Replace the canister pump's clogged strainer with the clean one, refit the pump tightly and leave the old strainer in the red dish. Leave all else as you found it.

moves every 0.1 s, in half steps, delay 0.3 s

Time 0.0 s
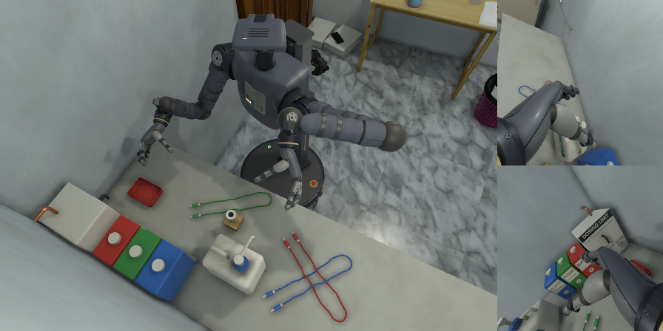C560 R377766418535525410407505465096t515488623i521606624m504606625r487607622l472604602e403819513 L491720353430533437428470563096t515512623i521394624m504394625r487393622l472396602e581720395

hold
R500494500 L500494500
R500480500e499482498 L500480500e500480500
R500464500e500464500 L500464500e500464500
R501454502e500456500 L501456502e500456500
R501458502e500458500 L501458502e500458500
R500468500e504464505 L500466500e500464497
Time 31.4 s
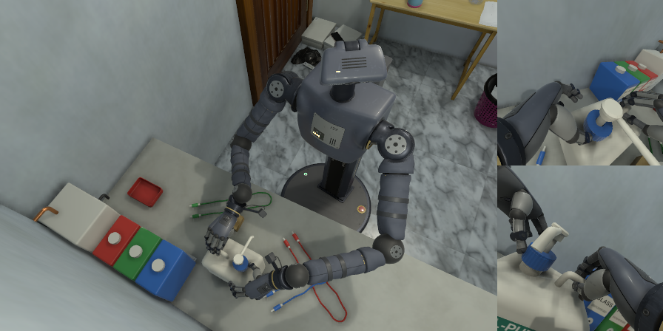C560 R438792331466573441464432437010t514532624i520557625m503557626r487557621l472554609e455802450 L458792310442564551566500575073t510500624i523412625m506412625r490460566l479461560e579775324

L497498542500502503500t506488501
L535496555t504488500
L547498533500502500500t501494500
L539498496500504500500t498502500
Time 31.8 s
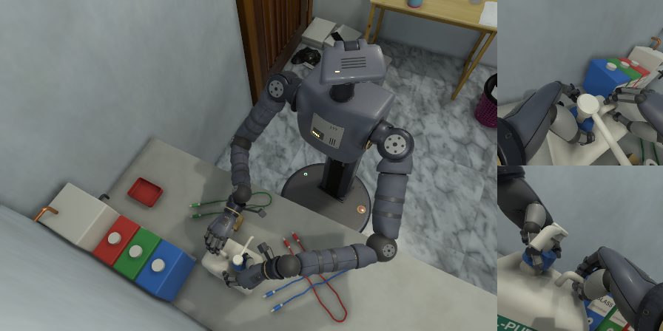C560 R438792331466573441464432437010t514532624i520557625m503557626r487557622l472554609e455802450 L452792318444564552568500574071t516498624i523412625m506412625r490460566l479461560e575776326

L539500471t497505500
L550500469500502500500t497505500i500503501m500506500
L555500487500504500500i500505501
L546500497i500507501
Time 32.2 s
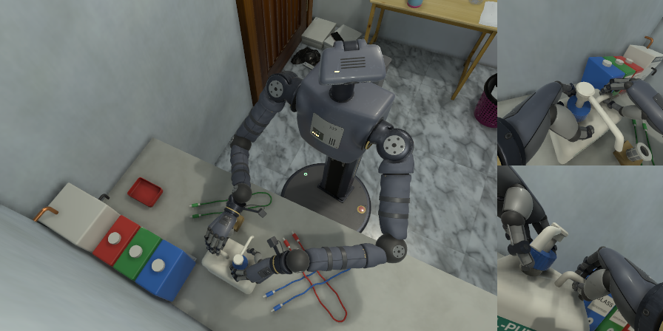C560 R438792331466573440464432437010t514532624i520557625m503557625r487557622l472554609e455802450 L460792321444564553569501572067t518491624i524409625m507408625r490460566l479461560e582778325

Rt503529488i500488495r501495498 L500500482502504499500i500509501m499500500
L453498456i500508500m500499500
L430498441500504500500i500502500m500499500
L434500449i500498500
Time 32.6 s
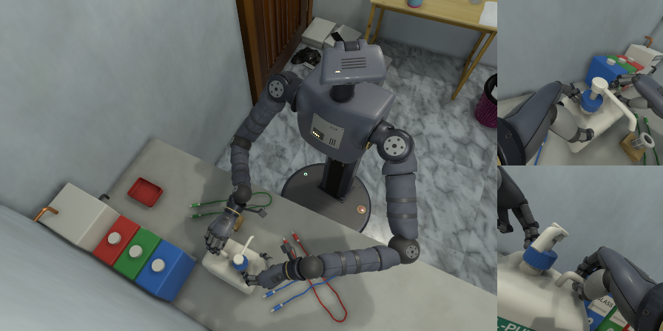C560 R438792331466573441464432437010t514532624i520557625m503557626r487557622l472554609e455802450 L470792317445564554571500571068t516494624i524410625m507413625r490460566l479461560e591776324

L464498486498502501500
L493498525498502501500
L494500542500502500500t504495501i500499500
L483502547
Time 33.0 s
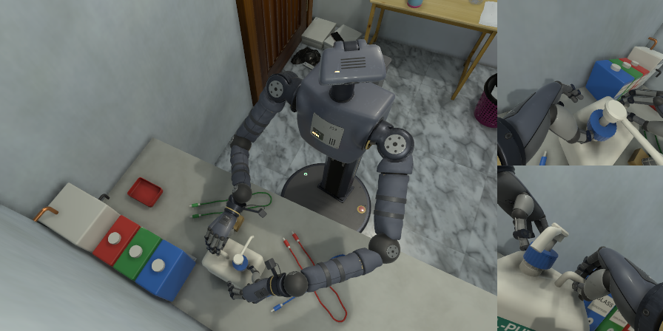C560 R438792331466573441464432437010t514532624i520557625m503557626r488557622l472554609e455802450 L457792307447564556573500568071t513499624i524413626m506412625r490460566l479461560e576774324

L467502545500502500500t509495501
R501498502 L463502540t513493502
L495500525500500500500t516490502
L527498513500500503500t516486502
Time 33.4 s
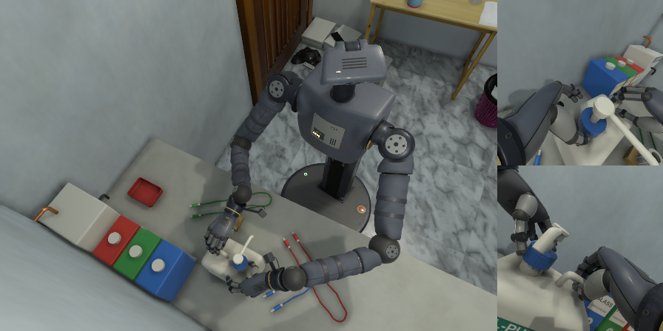C560 R438792331465573441464432437010t513532624i520557625m502557626r488557622l472554609e455802450 L456791313449564557575500567072t505500623i524412626m506412625r490460566l479461560e575774324

L533498501t509488501
R506498498 L520496499t503494500
L506498500t495502500
Lt493505499
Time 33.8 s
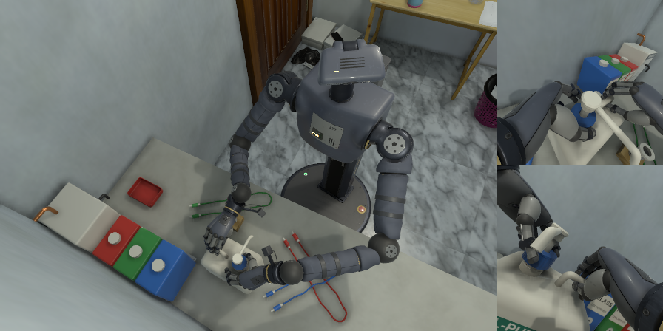C560 R437792331466573441464432437010t514532624i520557625m503557626r488557622l472554609e455802450 L457791318450564558576501565065t521492625i524412626m506412625r490460566l479461560e576775324

hold
hold
hold
Lt499501500
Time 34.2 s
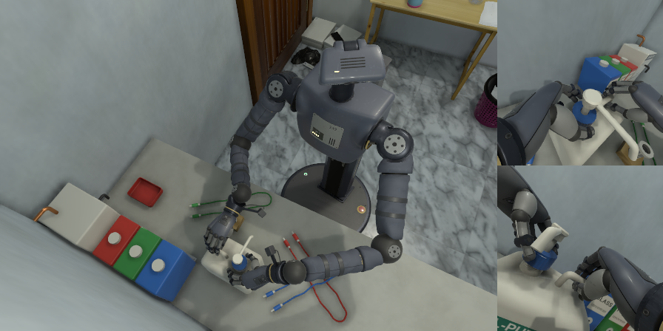C560 R437792331466573441464432437010t514532624i520557625m503557626r488557622l472554609e455802450 L458791318449564558576501565065t517493625i524412626m506412625r490460566l479461560e578775324

L504500499
hold
hold
hold
Lt500490500i500507500m500508500
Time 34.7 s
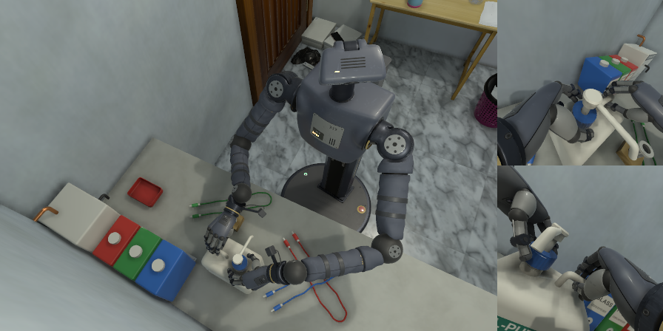C560 R438792331466573441464432437010t514532624i520557625m503557626r488557622l472554609e455802450 L458791318449564558576501565068t515495624i524412626m506412625r490460566l479461560e578775324

Lt500487500i500511500m500512500
Lt500487500i500511500m500512500
Lt500498500i499500500m500501500
Lt501491499i499501499m500501499r500500498l500500498
Lt501481497i499506499m500506498r500500497l501500497
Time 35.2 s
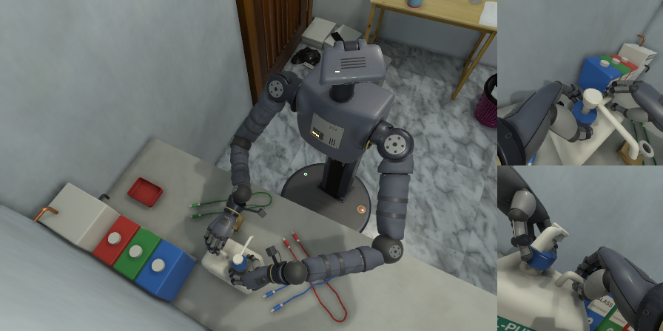C560 R438792331466573441464432437010t514532624i520557625m503557626r488557622l472554609e455802450 L458791318449564558576501565054t515488624i524418626m506419625r490460566l479461560e579775324

Rt504529487m502488493r500496498 Lt502475495i499510498m500510497r500500497
L499498498r500500497l501499497
L499498498500498500500t502474494i499513498m499513497r500500497
Rt504532485i500487495m502487493 L500498500500494500500r500500497l501500498
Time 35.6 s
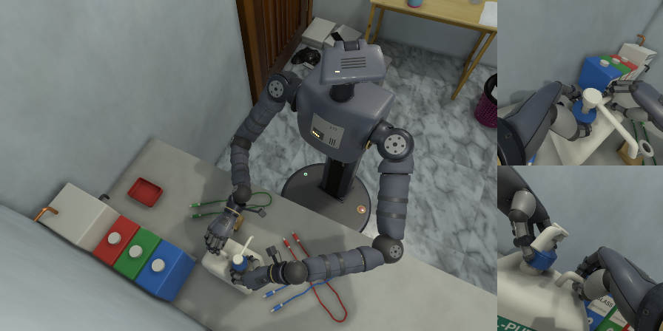C560 R438792331466573441464432437010t514532624i520557625m503557626r488557622l472554609e455802450 L458791318449564558576501565048t515484624i523421625m506422625r490460564l479461557e579775324

Rt504535484i500485494m502486493 L500500503500488500500r500500497l500500498
R503498500t505536483i500484494 L500500503500482500500t503474494l500500498
L501502504500476500500r500499497l500500498
Rt504535483 L501502504500472500500
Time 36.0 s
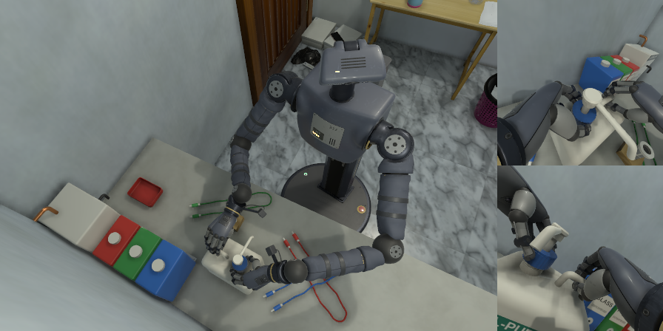C560 R438792331466573441464432437010t514532624i520557625m504557625r487557621l472554609e455802450 L458791318448564557574500567047t514484624i523422625m506422625r490460560l479460555e579775324

Rt504533484i499485494m500486493 L501502504500468500500t507475495m500514496l500499498
Rt503532485i499486494m500487493 L500502503498466501500
Rt503531486i500487494 L498502504498468501500t510475495r500499499
Rt503530487 L498500504498472501500
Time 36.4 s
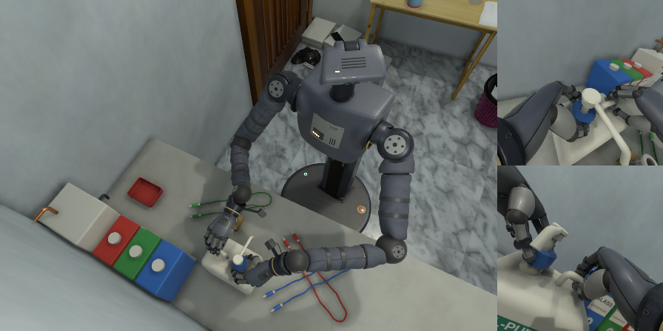C560 R438792331466573441464432437009t515533624i521557625m505557625r487557621l472554609e455802450 L459791318440564548562499579046t510483623i524422625m506421625r490459557l479460552e581776324

Ri500487495 L495498507500478503500t512474495r499498499l500499500
Rt504531486m499487493 L494494505500484503500
Rt504533485i498486495 L493494504500488503500
L493494504t514474495i498513498m499511497
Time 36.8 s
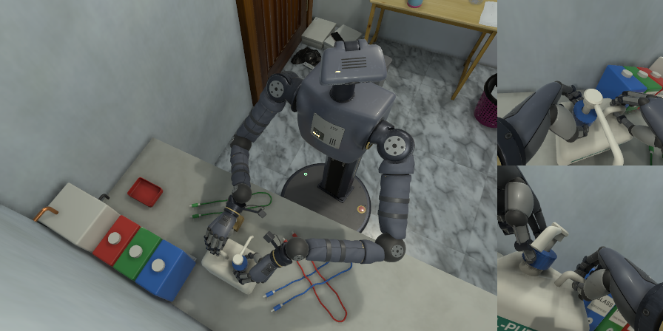C560 R438792331465573441464432437010t515533624i522557625m506557625r487557622l472554609e455802450 L459791318432564535545500589045t510483623i524422625m507423625r490459556l478459551e582780326

Rt504532485i499486494
Rt504531486m501486493 Lt516473495
Rt504530487
Rt504529487i499487495m501487493 Lt517473495
hold
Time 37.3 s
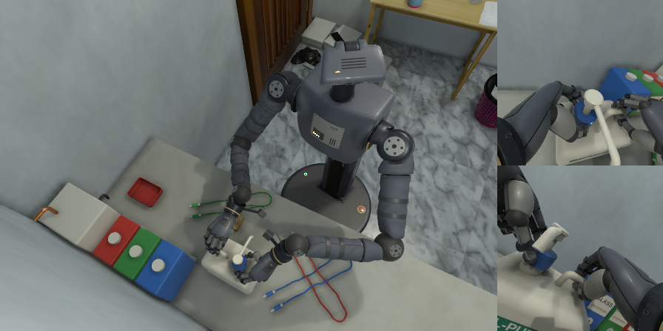C560 R437792331465573441464432437010t514533624i521557625m503557626r487558622l472554609e455802450 L459790318430564531541500591045t509483623i524423625m506424625r490457556l478458551e581782327

Lt518473494
hold
L493498504
L494506505500498500500t506473494i498514497m500508498
L494508505
Lt504473494
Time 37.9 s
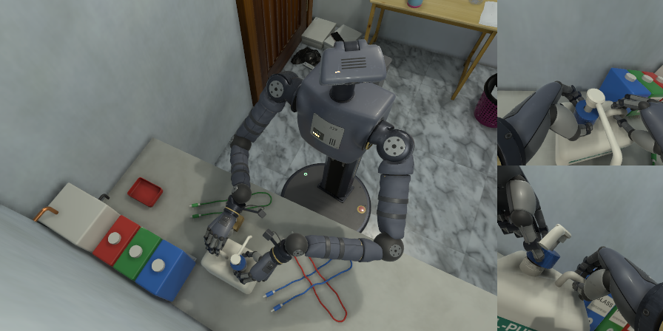C560 R437792331466573441464432437010t514533623i520558625m503557625r487558622l472554609e455802450 L459790318429564530540501592045t520484624i523422625m506426624r490457556l478458551e581782328

hold
Lt502473494i500514498m500507499
hold
Lt501486498i500507499m500504499
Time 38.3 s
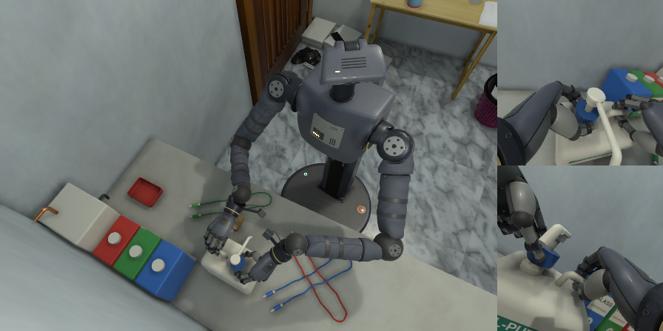C560 R437792331465573441464432437010t514533623i520558625m503557625r487558622l472554609e455802450 L459791318429564530539501592045t521484624i522422625m505426624r490457556l478458551e581782328

Lt501500500i499500500m500501500
Lt501502500i499499500m500499500
Lt501503500i499497500m500497500
Lt501503500i500496500m500496500
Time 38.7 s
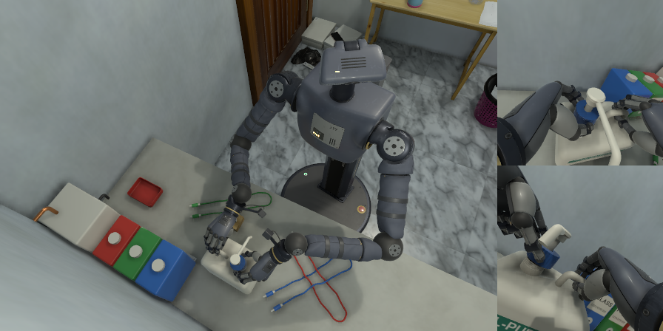C560 R437792331465573441464432437010t514533623i520558625m503557625r487557622l472554609e455802450 L459791318429564529539501592046t519484624i523421625m505426624r490457556l478458551e581782328

Lt500507500i500492500m500491500r500501502l500501501
Lt497509500i501493500m500487501r501503503l500500503
Rt505530487m502486493r500496499 Lt496506500i501496500m501491501r500502506l500501504
hold
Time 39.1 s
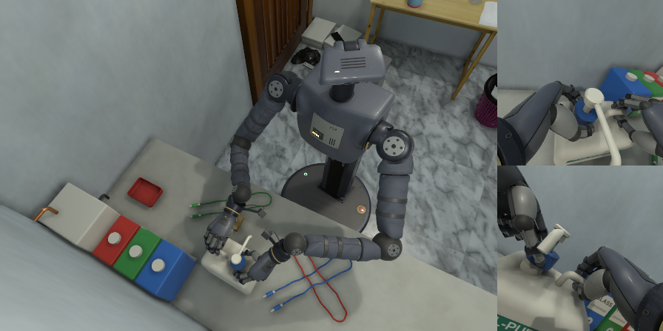C560 R437792331466573441464432437010t514533623i520558625m503557625r487557621l472554609e455802450 L458791319429564530539500592056t520489624i522416625m506421624r490458556l478458551e580782328

Lt498500500i501500500r500500503l501502505
L500500500500502500500r500500502l501502503
L500500500500508500500r500500502l501501503
L502500499500514500500r500500502
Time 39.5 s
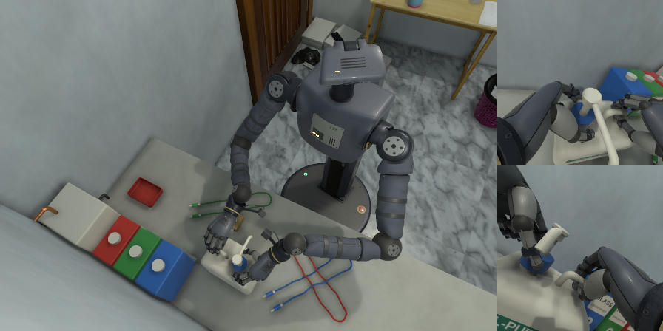C560 R438792331466573441464432437010t514533624i520558625m504557625r487557622l472554609e455802450 L458791319429564530539500592068t516496624i523412625m506412625r490460562l478460555e580782328

L502498496500520500500r500500502
L502500496500524500500r500500502l500500501e505482490
L499500496500528500500
L497498497500532500500
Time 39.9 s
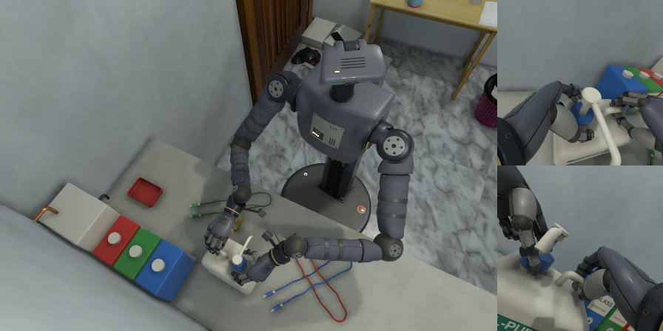C560 R438792331466573441464432437010t514533624i520558625m504557625r487557622l472554609e455802450 L458792319432564535546500589068t516495624i524412625m506412625r490460564l479461559e581781327

L499498496500534500500
L500498494500530500500
L499500496500526500500
L499498498501522502500
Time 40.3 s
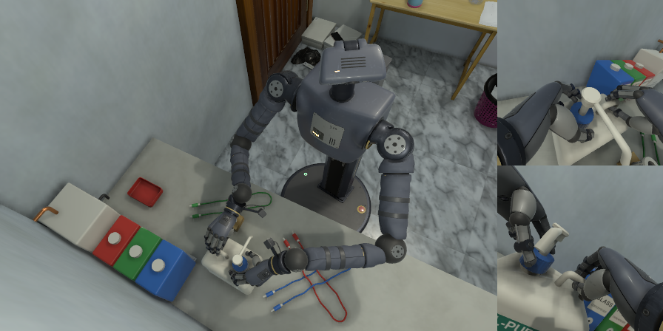C560 R438792331466573441464432437010t515533624i520557625m504557625r487557622l472554609e455802450 L458791318442564549565500576068t516495624i524412625m506412625r490460566l478461560e581776324

L498498501501516502500
L501500502500508500500
hold
hold
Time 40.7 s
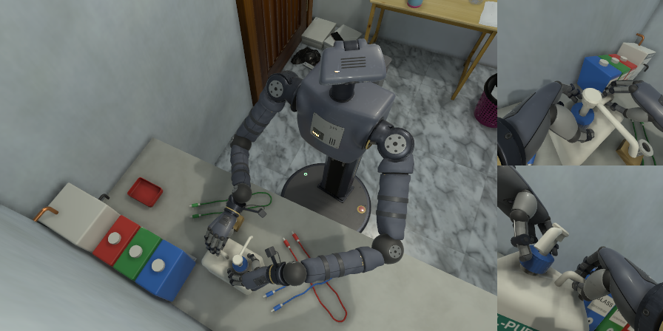C560 R438792331466573441464432437010t515533624i520557625m504557625r487557622l472554609e455802450 L458791318451564560578500563068t516495624i524412625m506412625r490460566l478461560e578773324

L500498500
hold
hold
hold
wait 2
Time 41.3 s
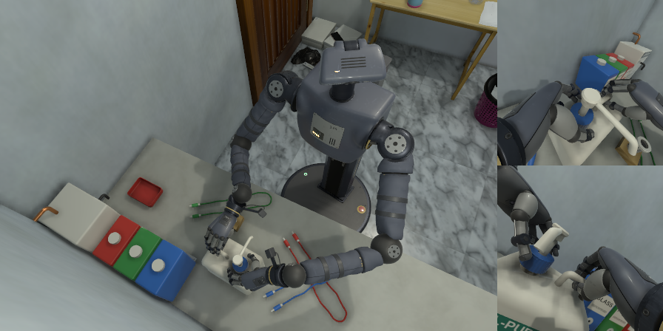C560 R438792331466573441464432437010t515532624i520557625m504557625r487557622l472554609e455802450 L458791318453564561579500561068t516495624i524412625m506412625r490460566l478461560e577773324

L500502500
hold
L501500502
hold
Rt503530487m501487494r501496498
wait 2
L500500506
L501510528
Rt502529488r501497499 L503518546
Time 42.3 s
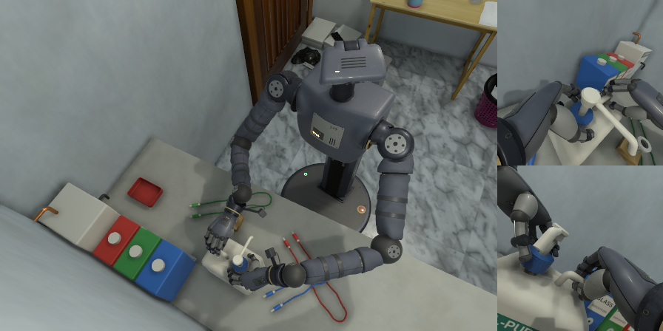C560 R438792331466573441464432437010t515532624i520557625m504557625r487557621l472554609e455802450 L458791318453564561579500561068t516495624i524412625m506412625r490460566l478461560e577773324

L514514517500498500500
L524506482500500500500
L532504467
Rt502528488i500488495m501488493r500497499 L544502465m499505500
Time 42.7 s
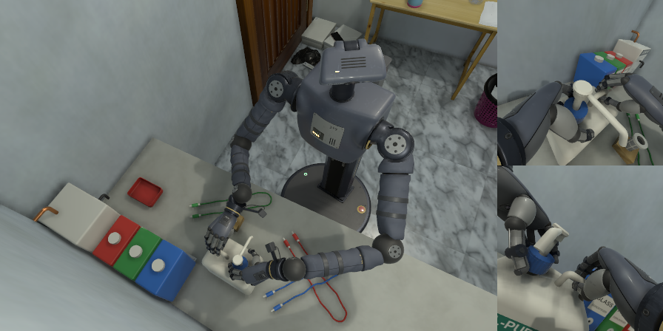C560 R438792331466573441464432437010t515532624i520557625m504556625r487557621l472554609e455802450 L459794323452564560578500562069t516495624i524412625m507409625r490460566l478461560e579774324

L550500481m499505500
L542500493i499506501
Rt503530487m501488494 L497500481i499507501m500499500
Rt503532485i499486494r500496499 L449500462i500507501m500499500
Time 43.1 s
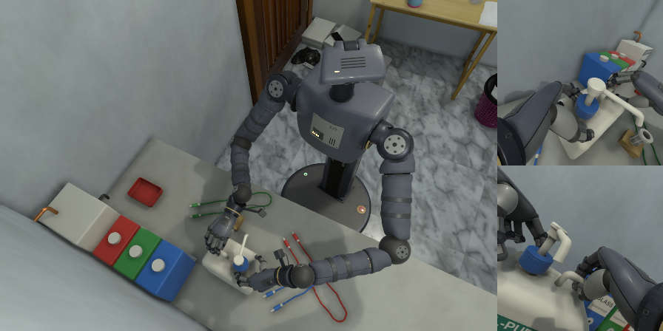C560 R438792331466573441464432437010t515532624i521557625m504556625r487557621l472554609e455802450 L466794317452564560578501562071t516495624i524407625m506412625r490460566l478461560e584775323

Rt503533485m501487493 L425498451i500502500
L429498455i500499500
Rr501495498 L464496489
Rt503534484i499485494 L494496527t501496500
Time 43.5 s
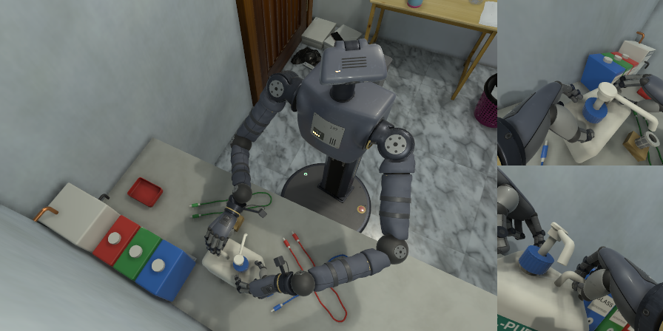C560 R438792331466573441464432437010t515532624i521557625m505557625r487557622l472554609e455802450 L462794311452564561579500562067t516495624i523414626m506412625r490460566l478461560e582774323

L498500544t503493501
L487500549t506494501
R501498502 L470500545t508493501
L468500539t509490501
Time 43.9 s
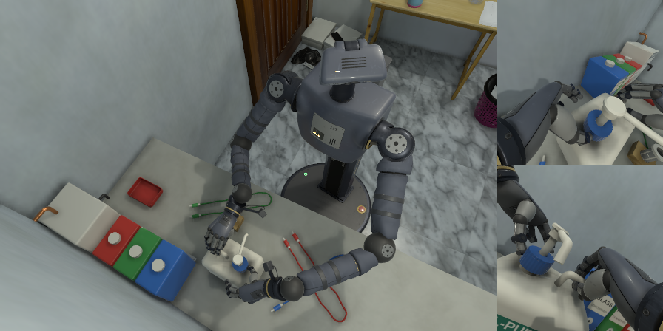C560 R438792331466573441464432437010t515532624i521557625m505557625r487556622l472554609e455802450 L456794310453564560579500562071t509498623i523412626m506412625r490460566l478461560e572772324

L503498546t507487501
R504498499 L545498551t505487501
L552500523t502492500
L539500487t498502500
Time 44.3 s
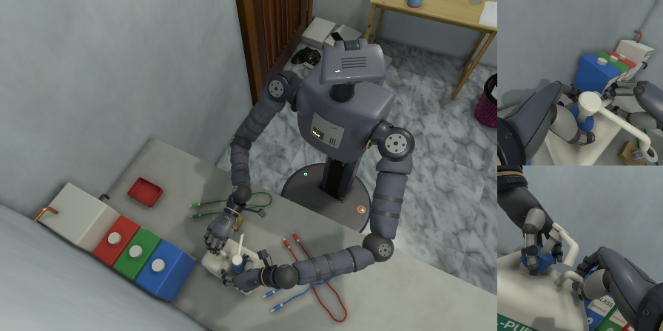C560 R438792331466573441464432437010t515532624i521557625m505557625r487556622l472554609e455802450 L452794319453564561579500561071t517498624i523412626m506412625r490460566l478461560e571773325

Rt503533485i500486494 L535500464500498500500t496505500
L543500468t496506500m500504500
L551498482i500502500m500504500
L544500493i500504500m500501500
